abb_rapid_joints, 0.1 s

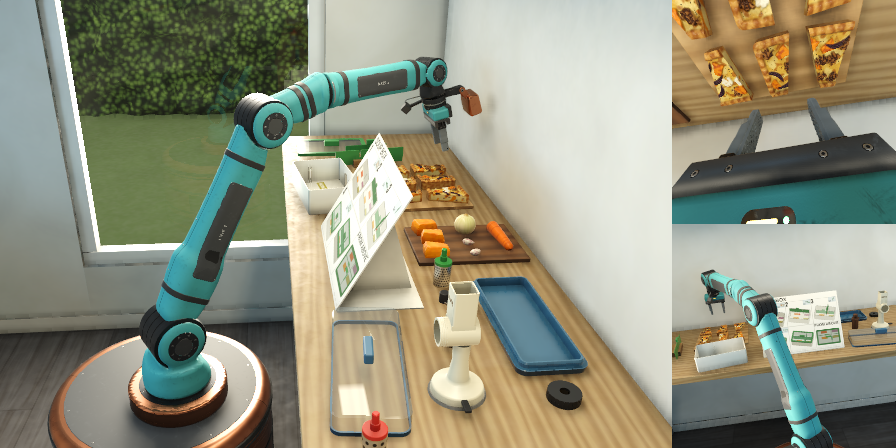R joints -64 24 64 -6 78 26, 471 787 151, 19 15 -97, -63 78 0, 62. Base. Camera 1086 -1004 761, -43 79 -43, 88 48 1
MoveAbsJ [-64.0,24.4,64.2,-6.2,78.3,25.5], vmax, fine, tool0;
g_MoveTo 61.9;
Set_base [0.0,0.0,0.0];

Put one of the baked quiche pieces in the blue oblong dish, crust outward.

MoveAbsJ [-64.0,24.2,65.2,-6.4,77.6,26.4], vmax, fine, tool0;
